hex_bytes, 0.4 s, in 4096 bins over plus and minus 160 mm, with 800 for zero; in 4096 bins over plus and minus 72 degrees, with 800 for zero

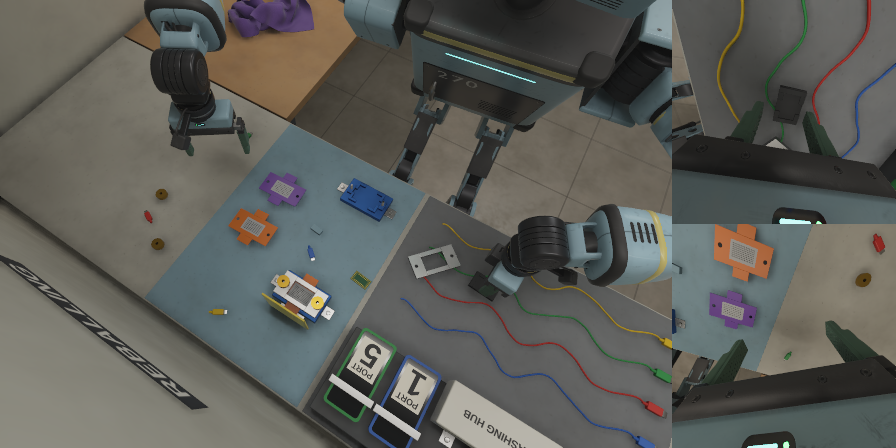R -257 660 474, 0 100 0, -100 0 -5, 110. L 329 771 216, -1 100 0, -61 -1 -79, 56. Base. Camera 811, -1 91 41, 100 1 0

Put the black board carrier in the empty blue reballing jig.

8008008008008008000007F981483C8008008007D8800800800
